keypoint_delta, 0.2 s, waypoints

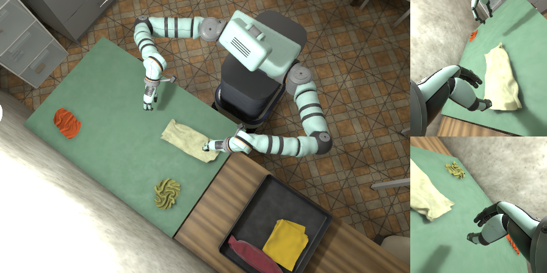R -242 1121 432, -3 100 -5, -45 -6 -89, 26, tips 12 20 105, 18 59 106, 4 58 105. L 26 1141 238, -6 100 0, 100 6 -1, 39, tips 12 -13 105, 18 -65 105, 3 -65 105. Base. Camera 1245, -1 97 25, 100 1 0

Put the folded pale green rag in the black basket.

R501500501501501502497500494t500499500i500500500m500500500 L458510529507499487501501517t500500500i500501500m500501500 B500499500
